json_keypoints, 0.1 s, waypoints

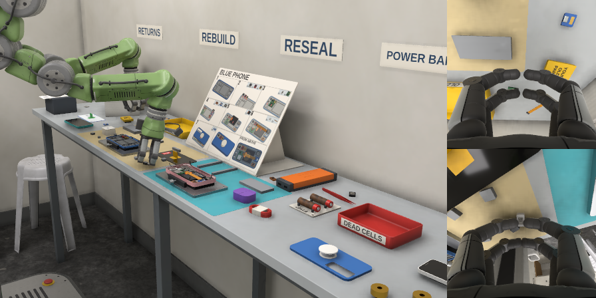R 361 -333 8, -23 11 -97, -42 -91 0, 6, tips 18 -12 131, 18 11 131, -18 6 130, -18 -7 130. L 568 167 59, 3 0 -100, 0 100 0, 4, tips 18 10 130, 18 -10 130, -18 -10 131, -18 10 130. Base. Camera -288 -1662 485, 56 78 -28, 81 -58 0
{"right": {"points": [388.8, -346.3, 123.5, 366.1, -321.3, 7.6, 355.1, -345.1, 7.5], "thumb": [18.4, -11.5, 130.9], "index": [18.4, 10.7, 131.1], "middle": [-18.4, 6.1, 129.8], "ring": [-18.4, -6.7, 129.8]}, "left": {"points": [563.6, 167.8, 179.2, 567.7, 179.4, 59.2, 567.6, 155.1, 59.4], "thumb": [18.4, 10.4, 130.1], "index": [18.4, -9.9, 130.3], "middle": [-18.4, -9.6, 130.5], "ring": [-18.4, 9.9, 130.5]}, "base": [0.0, 0.0, 0.000]}

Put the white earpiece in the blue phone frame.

{"right": {"points": [389.0, -346.5, 143.1, 365.0, -324.4, 27.2, 356.6, -342.5, 27.2], "thumb": [18.4, -5.5, 127.9], "index": [18.4, 1.7, 126.0], "middle": [-18.4, -0.1, 126.4], "ring": [-18.4, -0.5, 126.6]}, "left": {"points": [590.0, 209.7, 179.3, 590.4, 222.2, 59.3, 590.3, 197.7, 59.3], "thumb": [18.4, 10.0, 130.7], "index": [18.4, -10.0, 130.7], "middle": [-18.4, -9.8, 130.5], "ring": [-18.4, 9.8, 130.6]}, "base": [-0.1, 0.5, 0.000]}
